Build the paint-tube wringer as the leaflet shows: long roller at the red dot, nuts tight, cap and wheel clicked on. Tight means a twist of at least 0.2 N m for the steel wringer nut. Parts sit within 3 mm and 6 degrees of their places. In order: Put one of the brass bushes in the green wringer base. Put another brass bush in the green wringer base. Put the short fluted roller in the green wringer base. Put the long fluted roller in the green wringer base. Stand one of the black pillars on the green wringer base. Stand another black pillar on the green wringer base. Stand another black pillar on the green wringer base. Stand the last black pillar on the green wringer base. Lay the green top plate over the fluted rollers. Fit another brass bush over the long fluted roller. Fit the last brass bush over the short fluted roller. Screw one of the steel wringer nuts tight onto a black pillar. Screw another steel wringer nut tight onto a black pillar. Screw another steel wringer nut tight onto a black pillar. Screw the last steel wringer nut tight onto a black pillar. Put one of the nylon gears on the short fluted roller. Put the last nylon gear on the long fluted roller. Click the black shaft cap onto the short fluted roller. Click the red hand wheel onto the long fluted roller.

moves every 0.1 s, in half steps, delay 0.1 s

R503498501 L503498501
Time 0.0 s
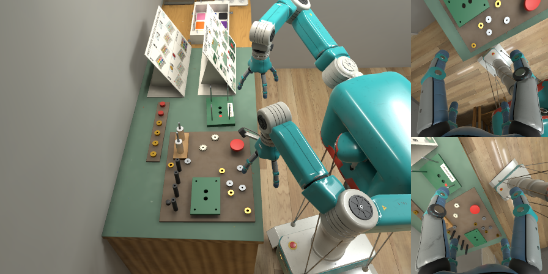C551 R534713488500600499527500404126t500427623i572500623m500572623r428500623e571674549 L533715397500600500475500597126t500573623i573500623m500427623r427500623e569679336

R503494501 L502494499
R502486499e496496501 L502486499e500488500
R502474499e494486500 L503474501e500476500
R503464501e494476502 L503464501e501466502
R503454501e496468500 L503454501e503458501
R500446500e493466499 L502446499e503452503
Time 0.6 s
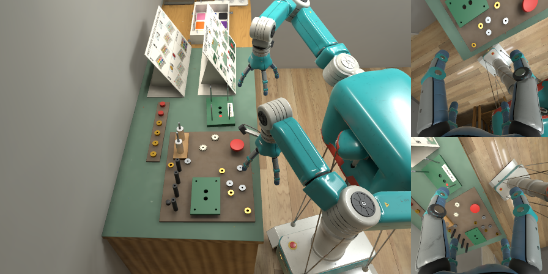C551 R534709488500600499527499404126t500427623i572500623m500572623r428500623e570671550 L533710397500600500475500597126t500573623i573500623m500427623r427500623e569674336

R500446500e493466499 L502446499e503454503
R502454499e496468500 L500454500e501460502
R503460501e496468501 L501460502e500462500
R503456501e496464501 L503456501e500458500
R502454499e497460499 L503454501e500456500
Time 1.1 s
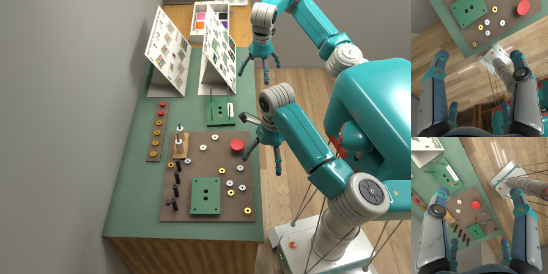C551 R534697488500600499527499404126t500427623i572500623m500572623r428500623e569662549 L533699397500600500475500597126t500573623i573500623m500427623r427500623e570662337

R502454499e496462500 L502454499e500456500
R502454499e496464500 L502454499e500456500
R501454502e497462499 L500454500e500456500
R501456502e498462501 L501456502e500458500
R503454501e496462500 L503452501e500456500
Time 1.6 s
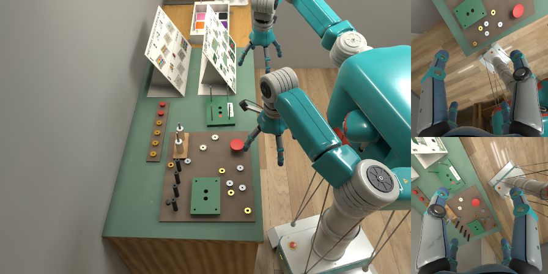C551 R534685488500600499527499404126t500427623i572500623m500572623r428500623e568652549 L533687397500600500475500597126t500573623i573500623m500427623r427500623e570650337

R502450499e496462500 L503452501e500454500
R502452499e496462500 L502454499e500456500
R502458499e496464500 L502456499e499458498
R503454501e496464500 L502454499e500456500
R503454501e496466500 L503454501e500458500
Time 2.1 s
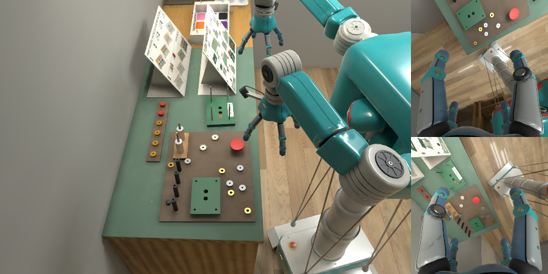C551 R534672488500600499527499404126t500427623i572500623m500572623r428500623e567642549 L533674397500600500475500597126t500573623i573500623m500427623r427500623e570638337

R503462501e496470500 L503460501e499462498
R502472499e496474501 L503472501e499468496
R502484499e496488501 L502484499
Re496502500
hold
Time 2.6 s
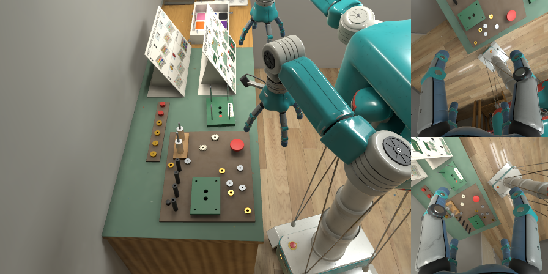C551 R534664488500600499527499404126t500427623i572500623m500572623r428500623e565634550 L533666397500600500475500597126t500573623i573500623m500427623r427500623e570629336

hold
hold
L503496501
B500500502
B500500509
B500500520
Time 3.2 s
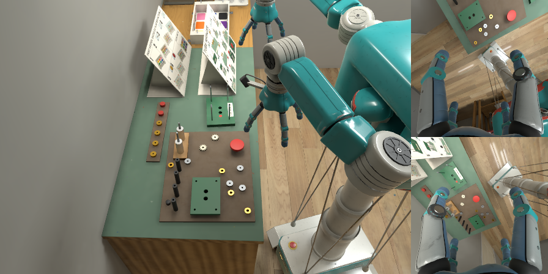C551 R534664488500600499527499404126t500427623i572500623m500572623r428500623e565635549 L533666397500600500475500597126t500573623i573500623m500427623r427500623e570629336

R502496499 B500500531
B500501540
B500502548
R497498499 L499498498 B500504556
B500505564
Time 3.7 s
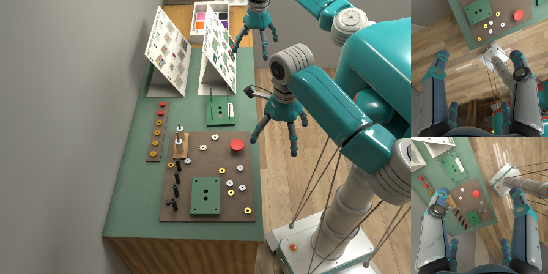C551 R528664479500600499536499407126t500427623i572500623m500572623r428500623e551635542 L536666389500600500466500594126t500573623i573500623m500427623r427500623e580629331

L502498498 B500507570
B500509573
R502498500 B500511576
B501514580
B502516583
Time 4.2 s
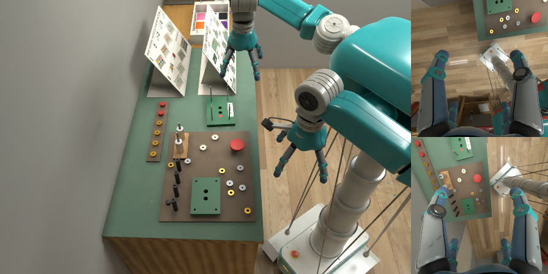C551 R515664451500600499560499420126t500427623i572500623m500572623r428500623e522635519 L547666366500600500442500581126t500573623i573500623m500427623r427500623e603629322

L500498496 B501518580
B501520576
B501523571
B501526562
B501529559
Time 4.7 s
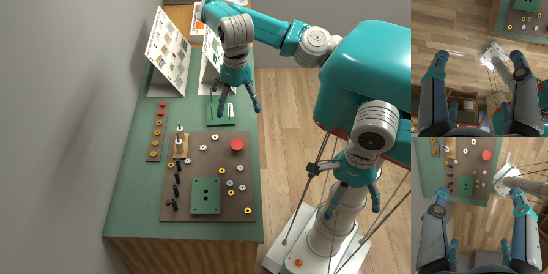C551 R509664418500600499580499440126t500427623i572500623m500572623r428500623e495635482 L564666345500600500421500562126t500573623i573500623m500427623r427500623e632629319

B500531554
B500533544
B499535539
B499536529
R501496503 B499538520
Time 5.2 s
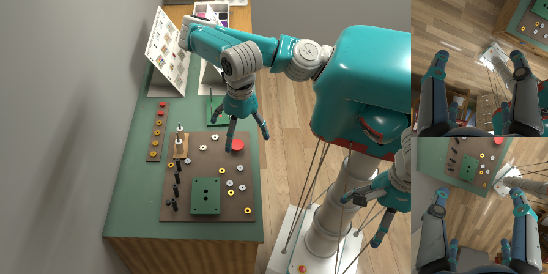C551 R511664389501600500592499460126t500427623i572500623m500572623r428500623e483635452 L581666331500600500409500542126t500573623i573500623m500427623r427500623e651629321

B498539513
B497540502
R500498507 L499496506
hold
hold
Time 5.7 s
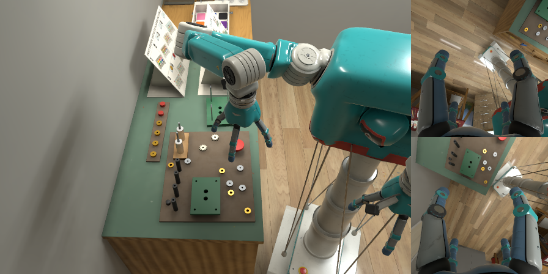C551 R512664384501600499593499464126t500427623i572500623m500572623r428500623e481635446 L584666329500600500408500538126t500573623i573500623m500427623r427500623e655629322

hold
B502500499
B511500490
B524499482
B534499470
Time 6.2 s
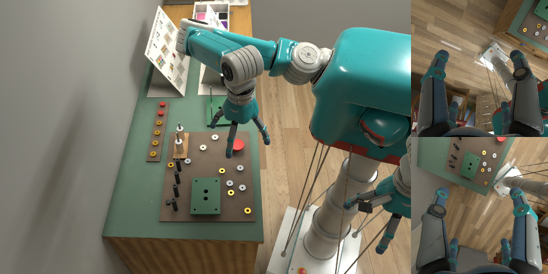C551 R510664385500600499592499462126t500427623i572500623m500572623r428500623e480635446 L581666328500600500408500540126t500573623i573500623m500427623r427500623e651629319

R497500489 L497504486 B537497450
B531497454
L499494515 B517495474
R508492515
R514492508 L516492509
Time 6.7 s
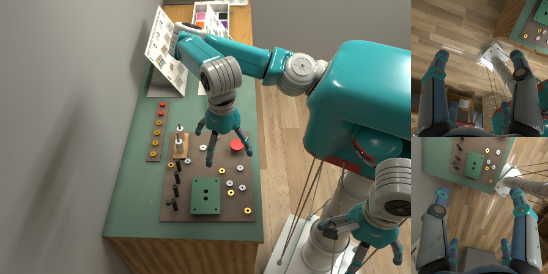C551 R500665380501600500588499452126t500427623i572500623m500572623r428500623e479635447 L565667316500600501413500549126t500573623i573500623m500427623r427500623e635629302

hold
hold
hold
L502496505
hold
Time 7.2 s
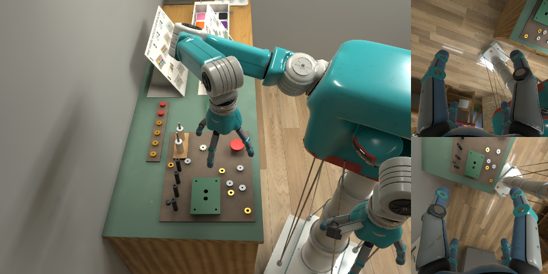C551 R501665379501600500588499453126t500427623i572500623m500572623r428500623e478635445 L566666316500600500412500548126t500573623i573500623m500427623r427500623e636629302

hold
hold
B500500500
hold
R505500504500502500500
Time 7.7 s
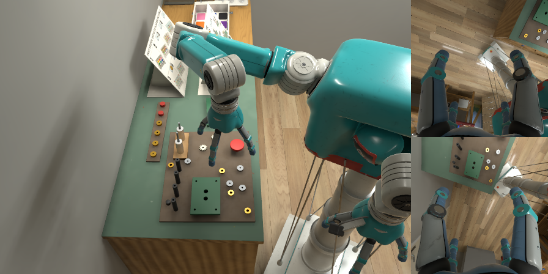C551 R502664380501600500589499453126t500427623i572500623m500572623r428500623e478635445 L567666317500600500412500548126t500573623i573500623m500427623r427500623e637629303

R504506502500504500500
R499512493500508500500e495514491
R499516488500510500500e493520486
R502522490500512500500e491526485
R504526491500514500500e491528485
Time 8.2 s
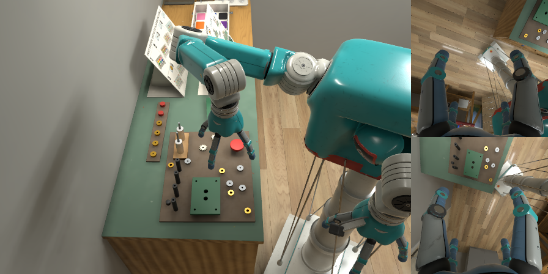C551 R502667379501600500586499449126t500427623i572500623m500572623r428500623e477638443 L567666317500600500412500548126t500573623i573500623m500427623r427500623e637629302

R505532489498518499500e492534483
R504538486498522499500e491546482
R504542486499524497500e491548485
R506546487498528495500e493556486
R508548488496532494500e494566489
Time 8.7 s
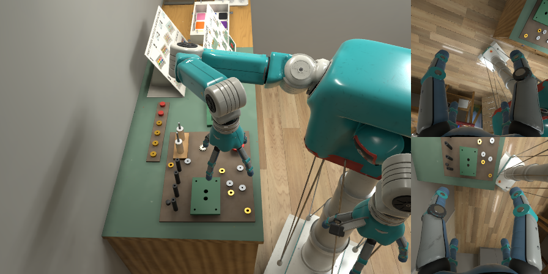C551 R503677375502600499575498434126t500427623i572500623m500572623r428500623e475648439 L567666317500600500412500548126t500573623i573500623m500427623r427500623e637629302

R508552493495536491500e498572495 Le500502500
R507554494496540489500e503578499
R505556498496546489500e507582510 L501496503
R504558502495550487500e513584515
R502560505496554485500e519592526
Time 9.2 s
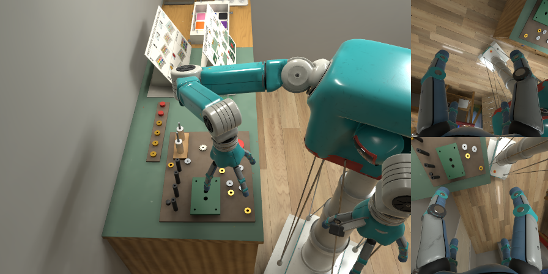C551 R504691372509599493547490412126t500427623i572500623m500572623r428500623e475667438 L567666317500600500412500548126t500573623i573500623m500427623r427500623e637629302

R499562513497560483500e527594532
R495562520499566484500e534588540
R494562528501568483500e542586548
R490562535502572481500e551584557
R486562544504576482500e557576564
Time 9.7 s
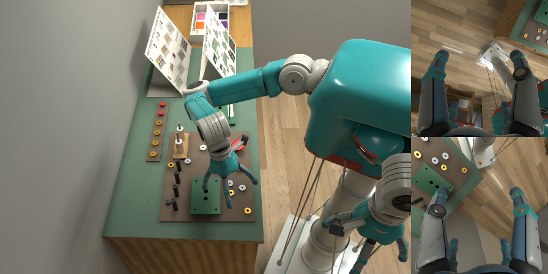C551 R503708375518597483490485402126t500427623i572500623m500572623r428500623e483691447 L567666317500600500412500548126t500573623i573500623m500427623r427500623e637629302

R481560555508580484500e563568569
R480558563509582485500e569558570
R480556572511582485500e574548574
R479554583515582487500e578538574
R480550592516580490500e581528573
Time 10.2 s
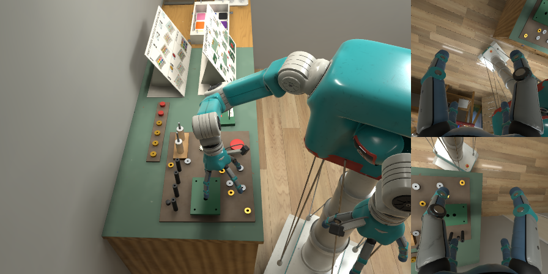C551 R498725390519595475425498434126t500427623i572500623m500572623r428500623e500709466 L567666317500600500412500548126t500573623i573500623m500427623r427500623e637629302

R481546597517578492500e582518571
R486540602519576493500e581510568
R489534605520572496500e577502562
R491528606519568498500
R497522602518564499500
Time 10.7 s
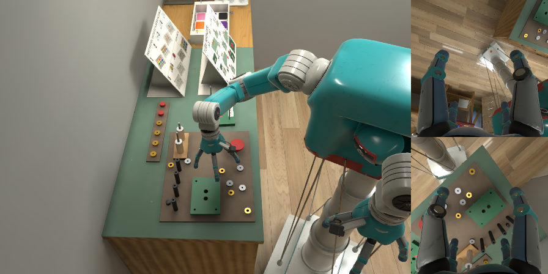C551 R493738417510598480401511502126t500427623i572500623m500572623r428500623e522713485 L567666317500600500412500548126t500573623i573500623m500427623r427500623e637629302

R501516598519558502500
R503510589519550502500
R503504583516544503500
R505502571514538502500
R505500560512530503500e536484523
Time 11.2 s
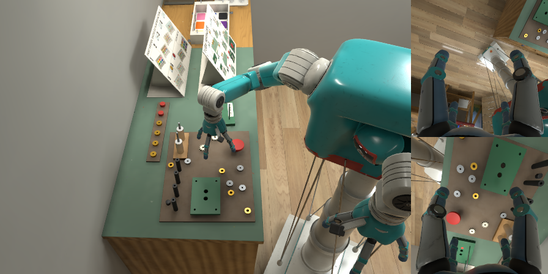C551 R493742442502600493415506553126t500427623i572500623m500572623r428500623e540710495 L567666317500600500412500548126t500573623i573500623m500427623r427500623e637629302

R506498545508522502500e527484519
R504498530506516501500
R501498516504508502500
hold
R502498501500500500500
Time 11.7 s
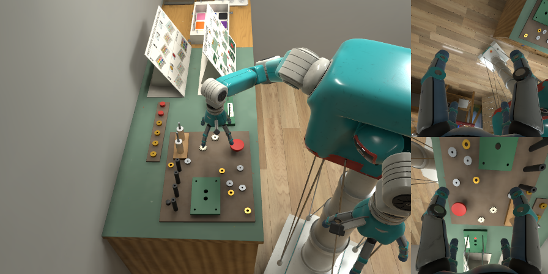C551 R494743453500600500427500568126t500427623i572500623m500572623r428500623e546707499 L567666317500600500412500548126t500573623i573500623m500427623r427500623e637629302

hold
R500498500
hold
hold
R500496500
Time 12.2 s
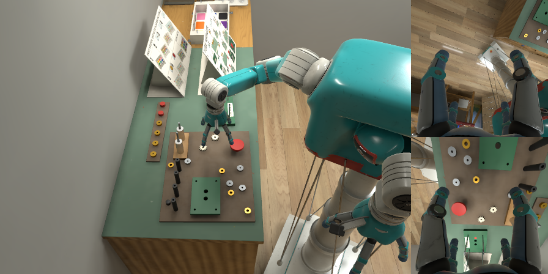C551 R494743453500600500427500568126t500427623i572500623m500572623r428500623e546708499 L567666317500600500412500548126t500573623i573500623m500427623r427500623e637629302

hold
hold
R499488502500498500500t500502500i499500500m500499500r501500500e494490508
R496480498500496500500t500510500i490500500m500490500r510500500e484478515
R486484491500488500500t500512500i488500500m500488500r512500500e467468518
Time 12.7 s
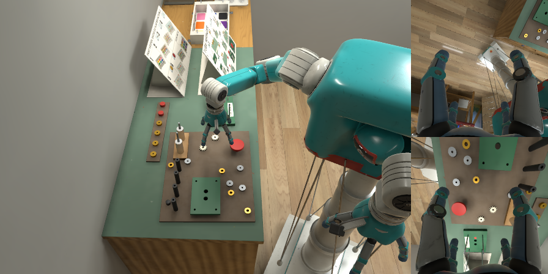C551 R493742453500600500427500568126t500428623i572500623m500572623r428500623e546707500 L567666317500600500412500548126t500573623i573500623m500427623r427500623e637629302

R474498486500478500500t500511500i489500500m500489500r511500500e455462517
R462514478500470500500t500507499i490500499m500490499r510500499e443464509
R457526474500466500500t500506500i489500500m500489500r511500500e443480495
R461532471500464500500t500505500i489500500m500489500r511500500
R469534472500462500500t500506500i488500500m500488500r512500500
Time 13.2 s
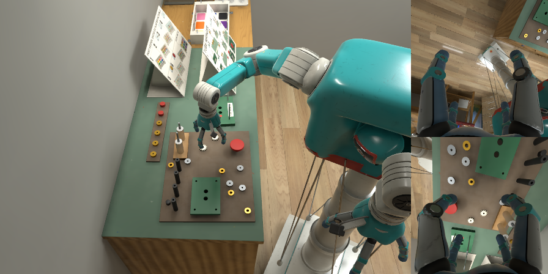C551 R486743448500600500414500551098t500443623i555500623m500555623r445500623e533699502 L567666317500600500412500548126t500573623i573500623m500427623r427500623e637629302

R480538476500462500500t500507500i489500500m500489500r511500500
R492540479500464500500t500508500i489500500m500489500r511500500
R505542480499464502500t500508500i488500500m500488500r512500500
R517544483497462501500t500508500i488500500m500488500r512500500
R528546487498462499500t500509500i487500500m500487500r513500500
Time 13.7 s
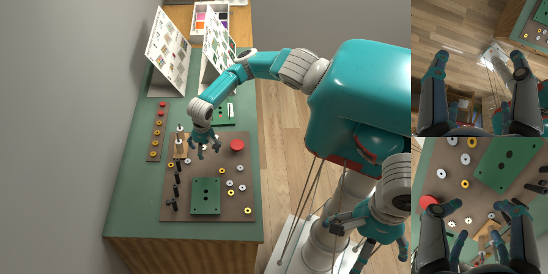C551 R481753442500600501403500522075t500452623i541500623m500541623r459500623e526700499 L567666317500600500412500548126t500573623i573500623m500427623r427500623e637629302

R537548491500464500500t500512500i488500500m500488500r512500500
R549548494500464500500t500512500i494500500m500494500r506500500
R554548497500464500500t500512500i495500500m500495500r505500500
R549544499500468500500t500504499i494500498m500494498r506500498
R539538501498474499500t500513495i478500490m500478490r522500490
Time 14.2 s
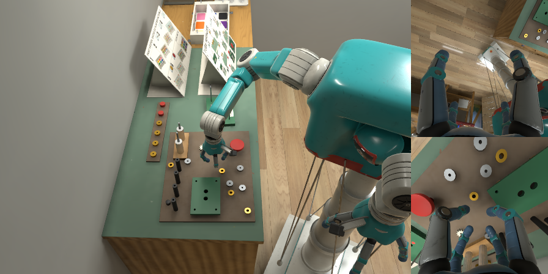C551 R492767439499600500401500485042t500470623i525500624m500525624r475500624e530701500 L567666317500600500412500548126t500573623i573500623m500427623r427500623e637629302

R523530502498484499500t500504499i498500499m500498499r502500499
R508522502t500511497i488500495m500488495r512500495
R500510500500498500500t500497503i511500505m500511505r489500505
Rt500498502
Ri510500504m500510504r490500504
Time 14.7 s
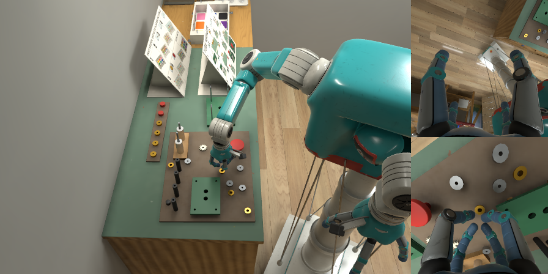C551 R497775439500600500404500472019t500481621i513500619m500513619r487500619e532702500 L567666317500600500412500548126t500573623i573500623m500427623r427500623e637629302

hold
hold
R501516503m500501500r499500500
R499534502
R500538500
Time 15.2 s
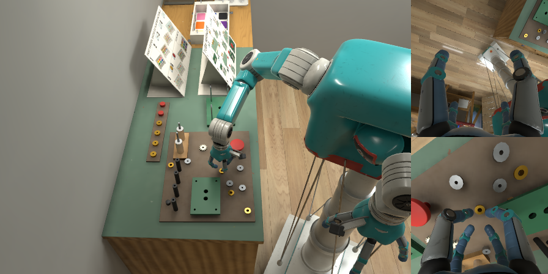C551 R497776439500600500404500472033t500477623i523500623m500523623r477500623e532702500 L567666317500600500412500548126t500573623i573500623m500427623r427500623e637629302

R500534500
R501524503
R502512501
R500504500
hold
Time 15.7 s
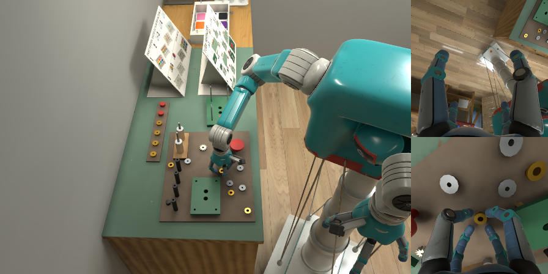C551 R497784439500600500404500472033t500477623i523500623m500523623r477500623e533706497 L567666317500600500412500548126t500573623i573500623m500427623r427500623e637629302

hold
hold
Rt500505500i494500500m500495500r505500500
R502498501
Rt500505500m500494500r506500500
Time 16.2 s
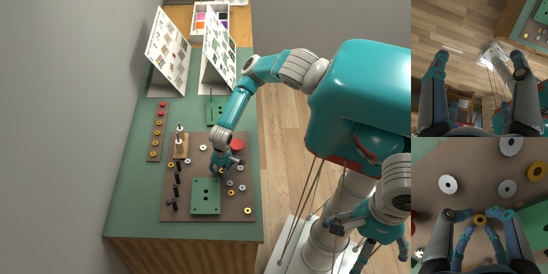C551 R497785439500600500404500472033t500477623i523500623m500523623r477500623e533706497 L567666317500600500412500548126t500573623i573500623m500427623r427500623e637629302

Rt500505500i494500500m500494500r506500500
Rt500505500i494500500m500494500r506500500
Rt500503500i496500500m500494500r504500500
Rt500503498i494500497m500494497r506500497
Rt500508495i486500492m500487492r514500492
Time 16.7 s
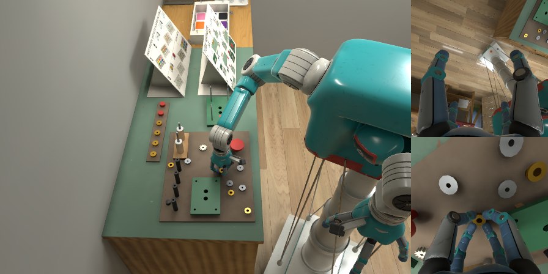C551 R497785439500600500404499472019t500484624i516500625m500517624r483500624e533706497 L567666317500600500412500548126t500573623i573500623m500427623r427500623e637629302

Rt500513493i480500488m500480488r520500488
Rt500508496i486500492m500487493r514500493
R501498503
R501490503t500506497i487500493m500488494r513500493
R500480504t500507496i486500492m500487493r515500492
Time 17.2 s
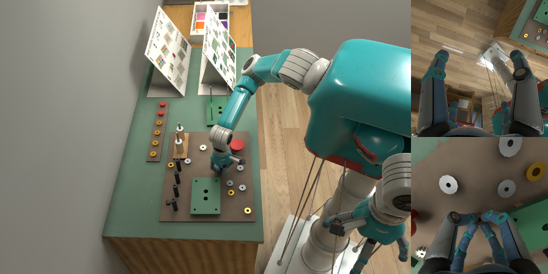C551 R497784439500600500404499472011t500488621i513500622m500512622r486500622e533706497 L567666317500600500412500548126t500573623i573500623m500427623r427500623e637629302

R500468509500498500500t500508496i485500491m500486492r516500491
R500456529500492500500t500509495i483500490m500485491r517500490
R500448557500488500500
R501446580501486498500m500484491
R501450593501484498500
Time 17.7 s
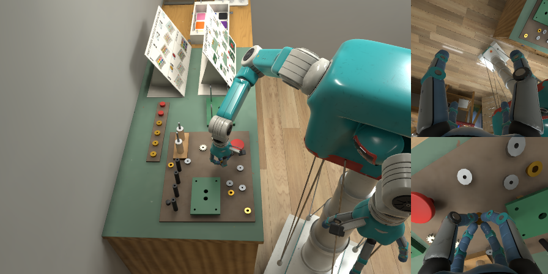C551 R497776446499600500406499467011t500488621i512500622m500512622r486500622e534697504 L567666317500600500412500548126t500573623i573500623m500427623r427500623e637629302

R499456597500484500500e539420544
R500462599500484500500e564448534
R499466603500486500500e579472524
R500470606500486500500e585496511
R500474604500484500500e586516500
